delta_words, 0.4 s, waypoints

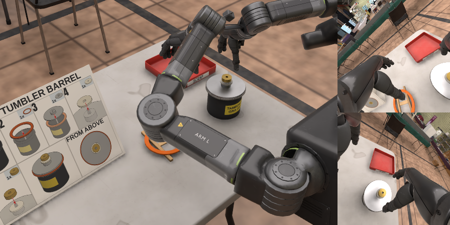R 198 843 1236, 0 100 0, -33 0 95, 93, tips 15 -8 124, 23 98 125, 6 102 125, -10 40 67, -22 39 60. L 51 822 1182, -1 100 3, 65 3 -76, 95, tips 15 9 124, 21 -102 125, 4 -102 125, -12 -102 122, -28 -101 104. Base. Camera 1062, 0 66 75, 100 -1 0

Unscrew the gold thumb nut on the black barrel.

R left 1 down 7 cw 18 close 37t500521500i501481500m500480500r499501500l500499500 L left 5 down 42 away 3 tipaway 16 cw 7 tipleft 5 close 26t500487500i500510500m500509500r500514500l501512505 B500500500
